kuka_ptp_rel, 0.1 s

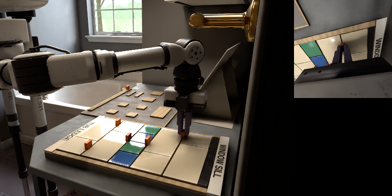R joints 18 98 -87 77 -82 95 -44, 802 213 50, 0 0 -100, 97 22 0, 8. Torso joints 535. Base. Camera 1070 -339 339, -56 77 -30, 81 58 0

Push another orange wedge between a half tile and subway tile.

PTP_REL {A1 -0.14, A2 0.15, A3 -0.06, A4 -0.13, A5 0.02, A6 0.20, A7 0.01}
GRIP(0.0)
